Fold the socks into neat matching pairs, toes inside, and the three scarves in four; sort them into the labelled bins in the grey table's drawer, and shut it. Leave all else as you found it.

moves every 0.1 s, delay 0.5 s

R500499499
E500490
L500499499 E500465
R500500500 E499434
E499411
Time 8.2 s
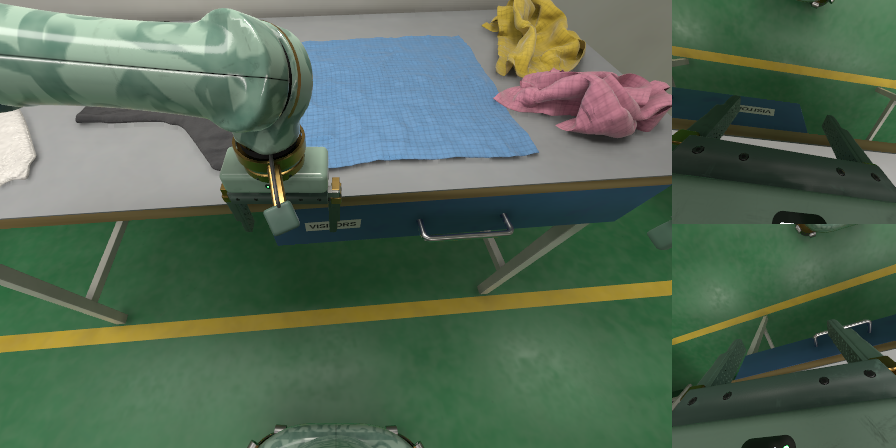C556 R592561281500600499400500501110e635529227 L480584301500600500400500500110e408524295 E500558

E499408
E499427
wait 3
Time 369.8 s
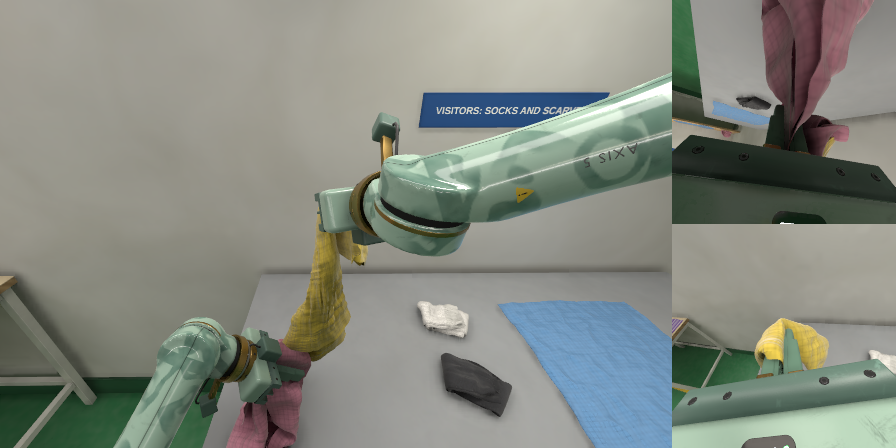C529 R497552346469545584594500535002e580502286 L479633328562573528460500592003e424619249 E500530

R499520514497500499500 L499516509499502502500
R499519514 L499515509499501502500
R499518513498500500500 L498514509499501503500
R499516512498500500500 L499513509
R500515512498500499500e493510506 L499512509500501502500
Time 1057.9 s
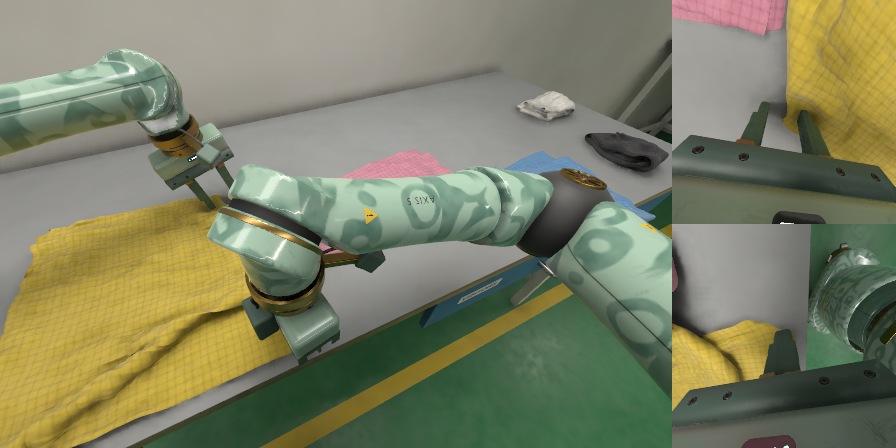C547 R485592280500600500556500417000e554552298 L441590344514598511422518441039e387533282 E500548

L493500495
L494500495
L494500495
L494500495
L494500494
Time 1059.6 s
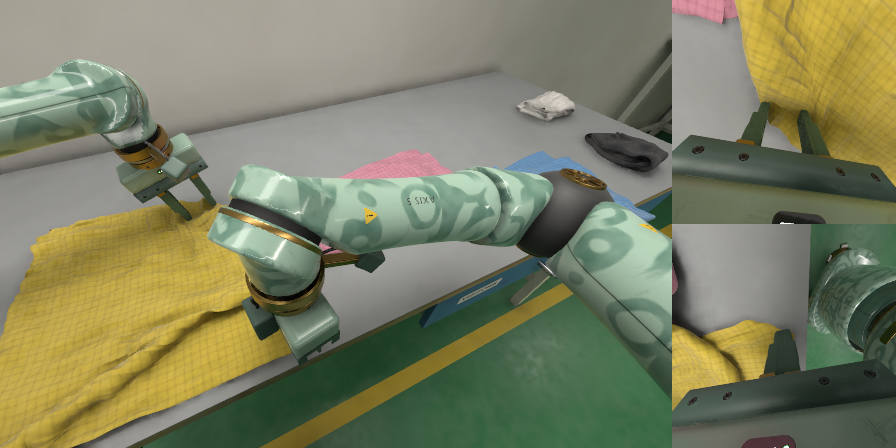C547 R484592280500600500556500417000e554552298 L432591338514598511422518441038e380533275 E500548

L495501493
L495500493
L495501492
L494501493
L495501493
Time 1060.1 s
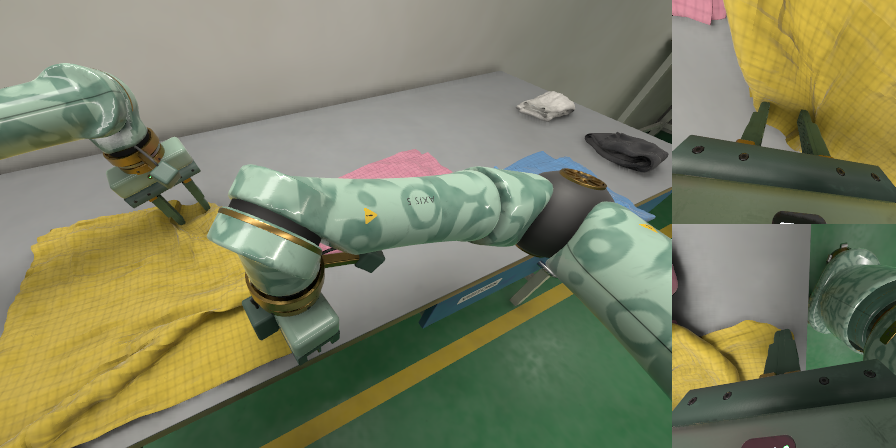C547 R484592280500600500556500417000e554552298 L430591335514598511421518441038e377534272 E500548

L495501493
L494501493
L495501493
L496501494
hold
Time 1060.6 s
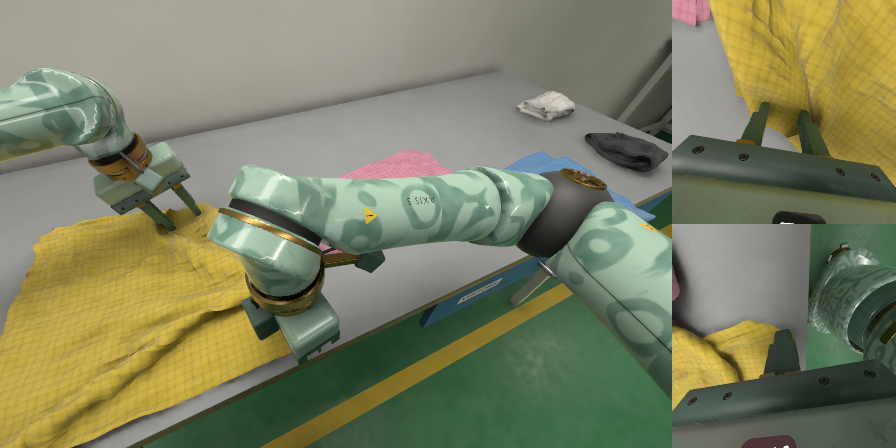C547 R484592280500600500556500417000e554552298 L427591331514598511421518441038e374534269 E500548

L499501498
hold
hold
hold
L500494500500500500492
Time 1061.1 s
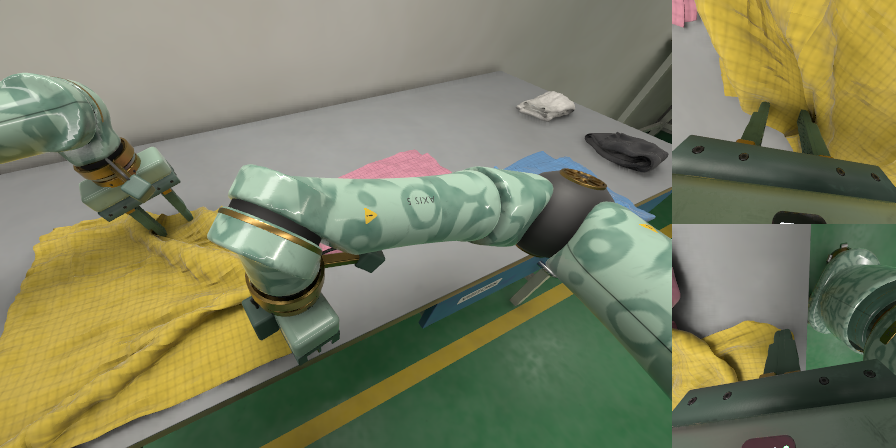C547 R484592280500600500556500417000e554552298 L425591328514598511422518441038e372534266 E500548

L500488499500500500490
L500484500500500500490
L501484500499500500490
L501489500499500501500
L503494501500499502496
L507498505499497503500
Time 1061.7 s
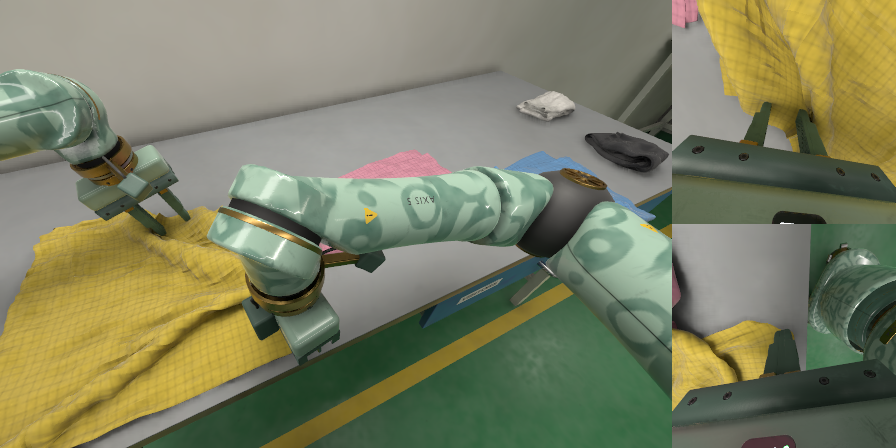C547 R485592280500600500556500417000e554552298 L425588328514598511421518441028e372533266 E500548

L513500508499497504495
R501501499 L519500512499497504500
L522500514499496504500
R500502499 L523500515498496505500
L523500515498497505491
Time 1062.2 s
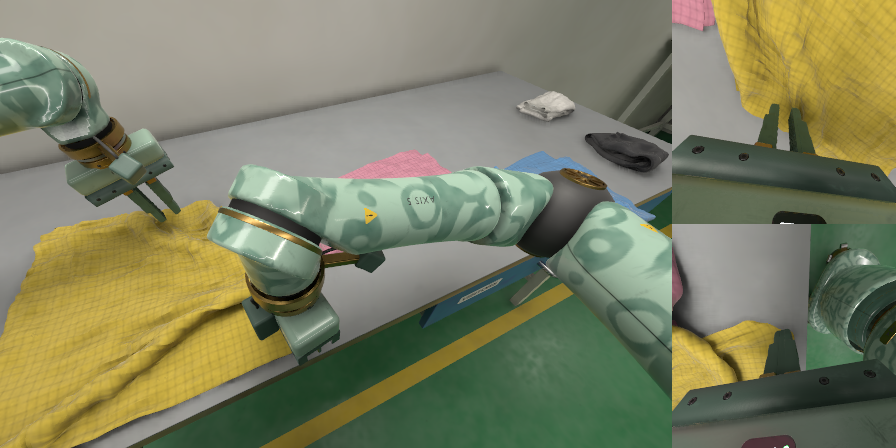C547 R485592280500600500556500417000e554552298 L426583329511599510422515439014e374530268 E500548

L521500513499497504500
L515501509500497504500
L508502505500497503500
L504504502500498502500
L501509501
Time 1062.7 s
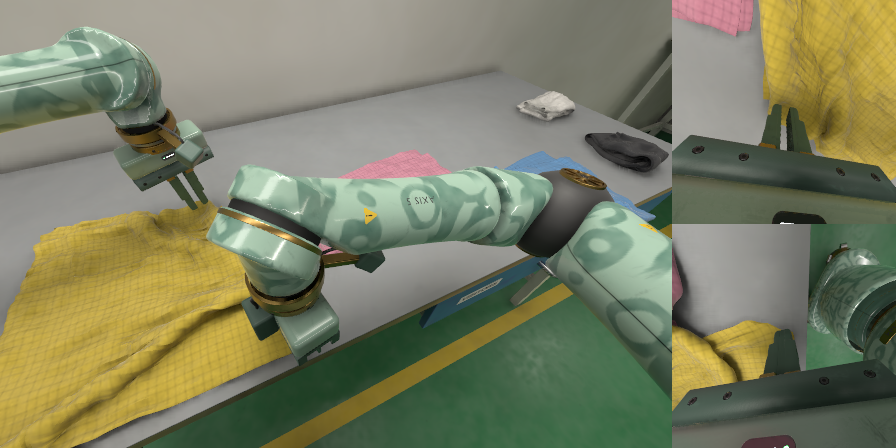C547 R484592280500600500556500417000e554552298 L438584337502600507426506433000e387527281 E500548

L500513500500500500500
L500515499
L500513499
L500507499
hold
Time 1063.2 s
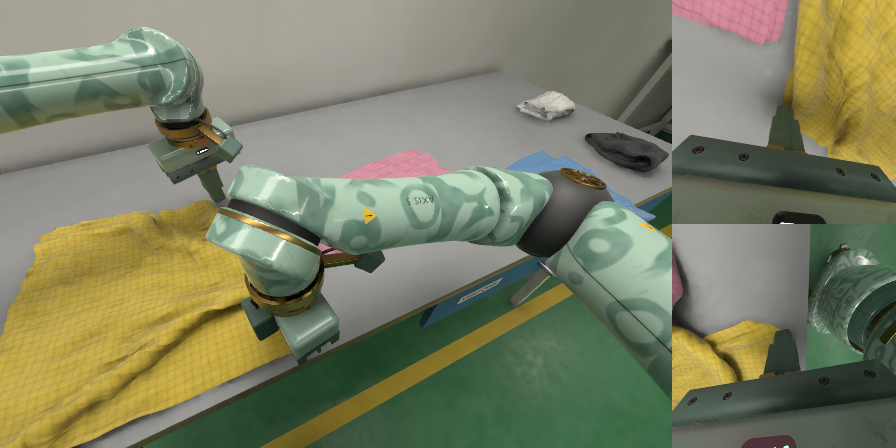C547 R484592280500600500556500417000e554552298 L442586340497600506428502430000e393527286 E500548

hold
L500500500
hold
L500501499
hold
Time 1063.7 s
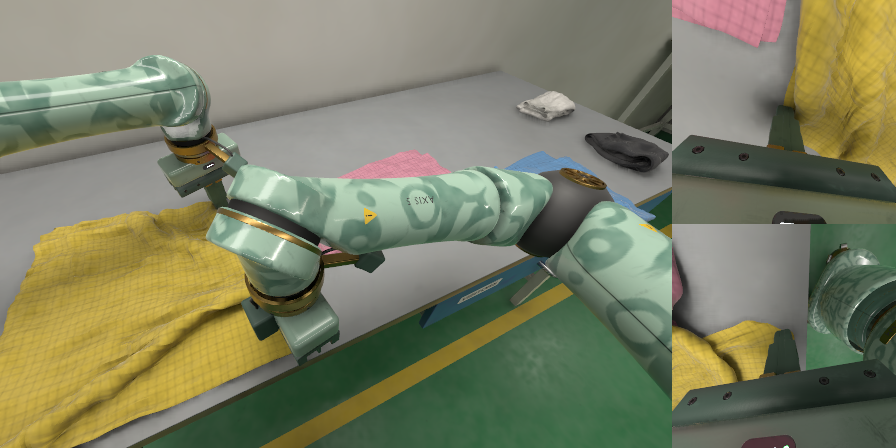C547 R484592280500600500556500417000e554552298 L442592340497600506428502430000e393530286 E500548

hold
L500502500
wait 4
L500501500
L500501504
L500501509
L501502511
L501502511
L500502512
L500502512
L500502511
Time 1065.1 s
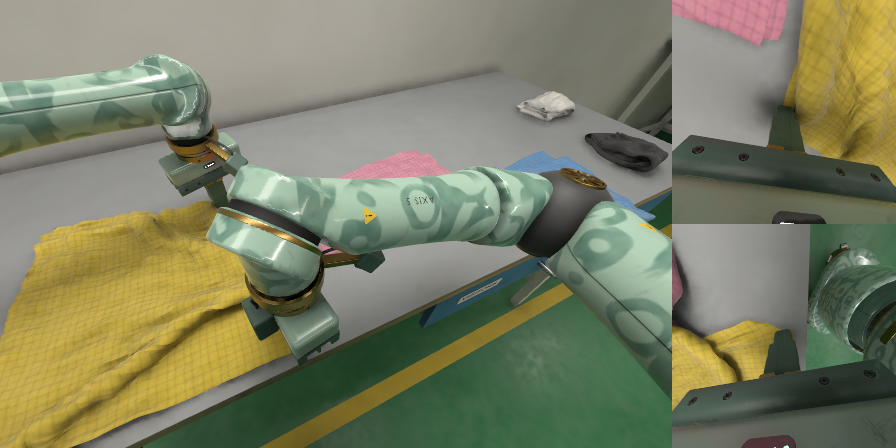C547 R484592280500600500556500417000e554552298 L442592342497600506428502430000e394530287 E500548

L500502511
L500502512
L500502512
L501502512
L500502512
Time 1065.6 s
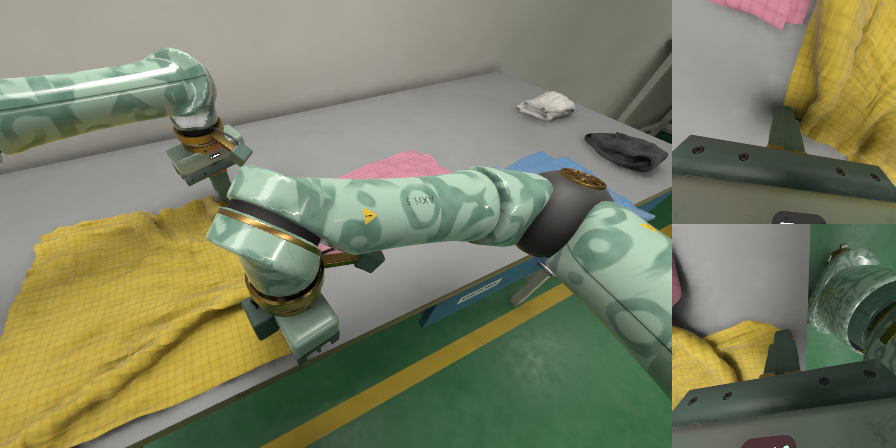C547 R484592280500600500556500417000e554552298 L442592348497600506428502430000e399531289 E500548

L500502512
L500502511
L501502511
L500502512
L500502512
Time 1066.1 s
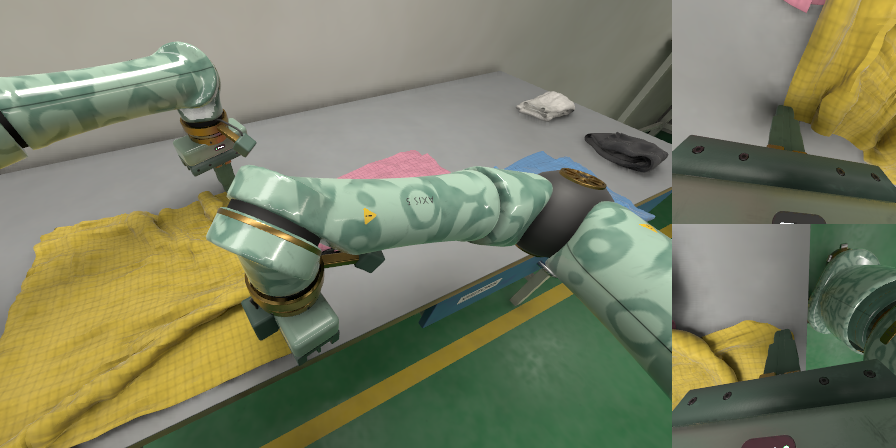C547 R484592280500600500556500417000e554552298 L443592354497600506428502430000e403532292 E500548

L500502512
L501502512
L500502512
L500502511
L500502510
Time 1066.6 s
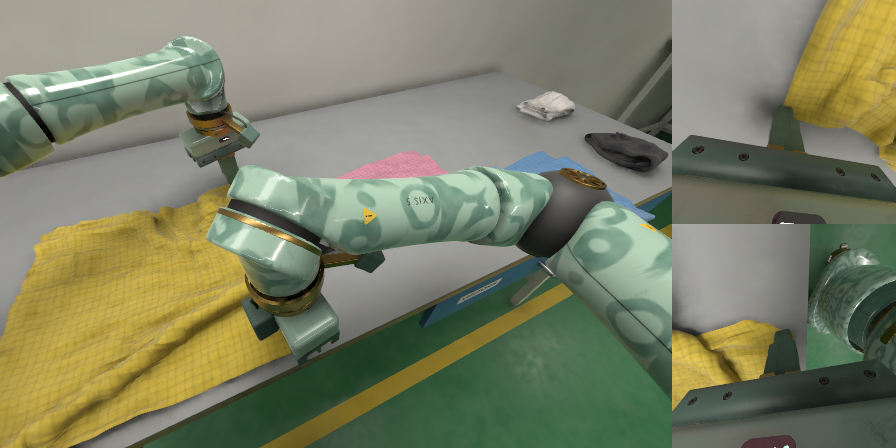C547 R484592280500600500556500417000e554552298 L443592360497600506428502430000e409533294 E500548

L500502507
hold
hold
L500502501500500500500
hold
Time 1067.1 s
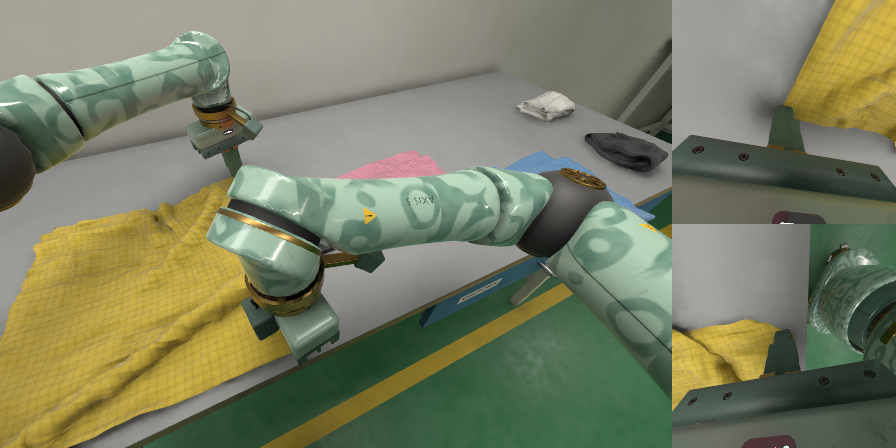C547 R484592280500600500556500417000e554552298 L443591366497600506428502430000e416534297 E500548

hold
hold
R501493499 L500493500
R501483499 L500484500
R500478499 L500478500
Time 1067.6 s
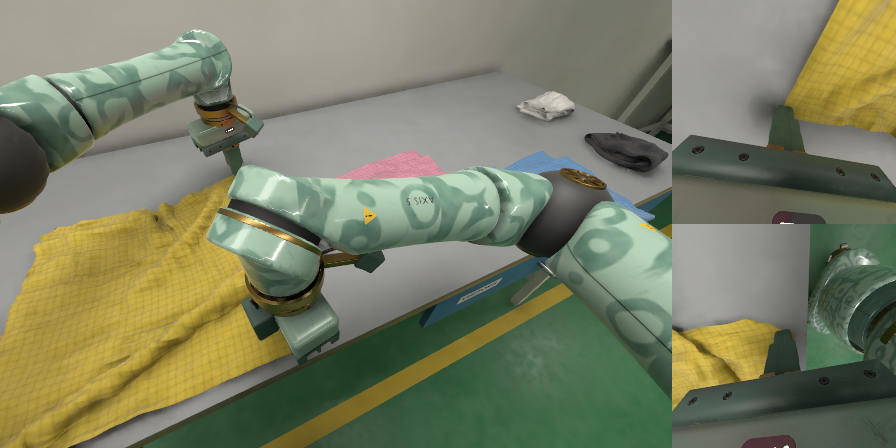C547 R484592280500600500556500417000e554552298 L443591367497600505428501430000e418535297 E500548

R500478499 L500478499
R500482500 L499482499500503500500
R501487500 L498487498500507501500
R503489501 L495488496500510501500
R506489502 L493489494500512501500
R508490504 L490490491500512501500
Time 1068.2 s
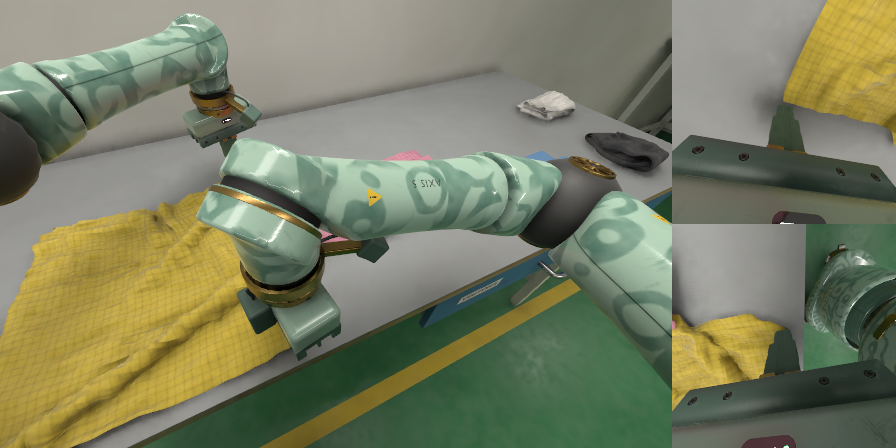C547 R485585280500600500556500417000e553546298 L443585367497600506428502430000e418531297 E500548

R510490506 L486491489500512501500
R512491506 L483491487500513500500
R513492507 L480491484500513500500
R515492508 L478492482500513501500
R517493509501499500500 L477494481500514501500
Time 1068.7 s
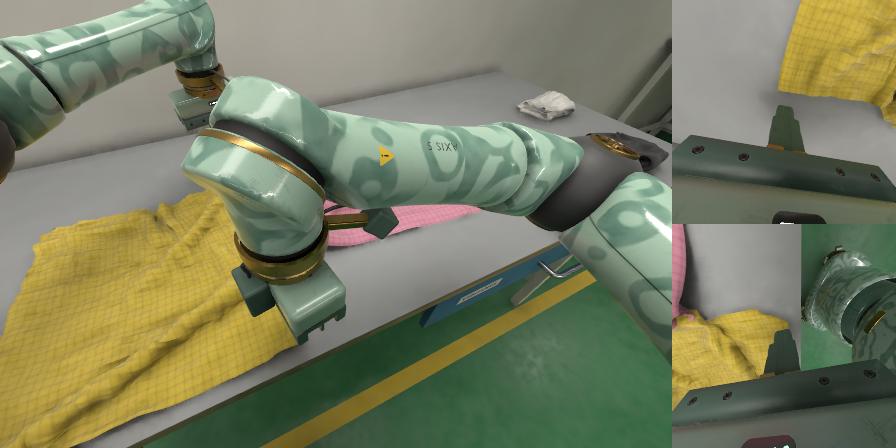C547 R487578281500600500556500417000e556542299 L441578365496600506418501443000e413528295 E500548

R518494510 L475494480500514501500
R517494510 L474494479499514501500
R517494509 L474494479499514501500
R518494509500500500510 L475494480500513501510
R517494509500499500507 L476494480500512501507
